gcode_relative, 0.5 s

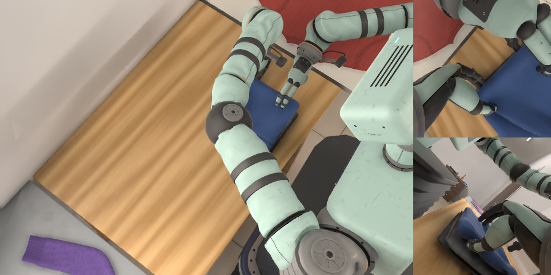R 316 -160 66, 3 57 -82, 3 82 57, 43, tips 13 11 105, 18 67 106, 3 67 106. L 416 -167 66, 2 57 -82, 3 82 57, 44, tips 12 -11 105, 18 -67 105, 3 -68 105. Base. Camera 187 426 1177, 20 -32 -92, -84 -54 1

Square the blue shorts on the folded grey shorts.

T1 G91 G1 X0.0 Y-10.8 Z16.0 A-4.7 B0.3 C-0.1 S43.6
T2 G91 G1 X0.4 Y-10.6 Z15.7 A-4.8 B0.1 C-0.2 S44.3
